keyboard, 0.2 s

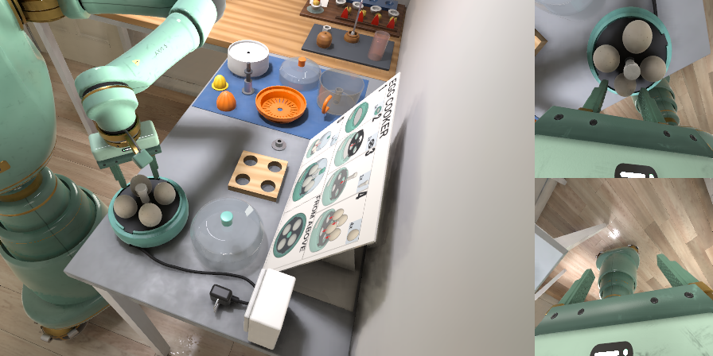R -495 561 181, 0 100 0, -75 0 -67, 110. L -228 553 428, 0 100 1, -90 0 -43, 54. Base. Camera 1517, 5 78 62, 100 -7 0

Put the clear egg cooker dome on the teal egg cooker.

L> d20 r33 s9
